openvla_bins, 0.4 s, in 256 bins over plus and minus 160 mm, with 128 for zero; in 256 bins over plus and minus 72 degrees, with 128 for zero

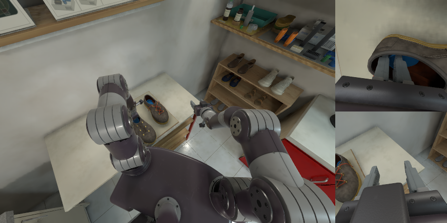R 187 -59 782, -17 -49 85, 98 -16 11, 56. L -252 41 900, -14 37 92, 61 76 -22, 15. Base. Camera 1743, 0 -54 -84

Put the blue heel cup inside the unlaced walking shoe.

128 128 127 128 128 128 152 128 130 131 128 128 128 51 128 128 128
